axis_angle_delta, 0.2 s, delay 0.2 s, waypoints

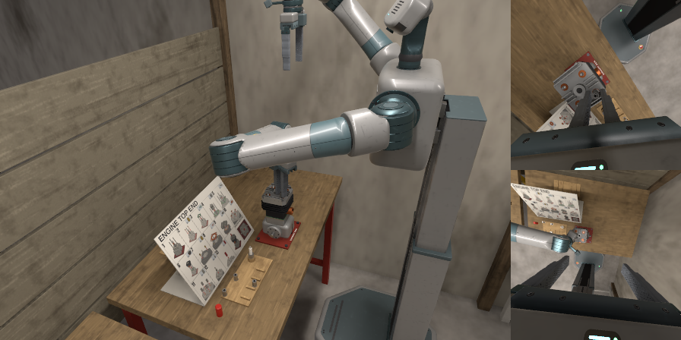R 438 -61 705, 0 0 -100, 0 -100 0, 128. L 436 100 240, 0 0 -100, -88 47 0, 23. Base. Camera 50 1110 977, 38 -78 -50, -91 -40 -6

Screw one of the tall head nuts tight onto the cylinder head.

right position: 0.0 0.0 0.0; rotation: 0.24 -0.97 -0.01 0.1
left position: 0.0 0.0 0.0; rotation: 0.00 0.00 1.00 61.9
base: 0.0 0.0 0.0
